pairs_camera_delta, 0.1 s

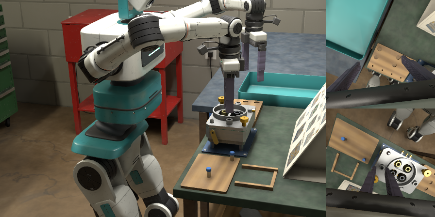R 208 -6 1661, 4 92 38, 0 -38 92, 27. L 341 -137 1998, 4 92 38, 26 36 -90, 128. Base. Camera 794, -4 -92 -38

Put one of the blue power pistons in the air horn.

R: position x=+3 y=+35 z=-30 rotation rx=-0.8 ry=-8.4 rz=-3.2 | L: position x=+0 y=+0 z=+0 | base forward=+0 left=+0 turn_left=+0.0
